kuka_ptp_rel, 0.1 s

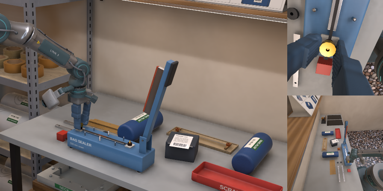R joints 37 19 107 0 54 -109, 428 -301 95, 0 1 -100, -95 32 0, 23. Torso joints 19. Base. Camera -1103 -1045 854, 90 27 -34, 31 -95 4

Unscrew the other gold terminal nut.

PTP_REL {A1 0.34, A2 0.29, A3 -0.45, A4 0.25, A5 0.31, A6 -12.80}
GRIP(0.0)
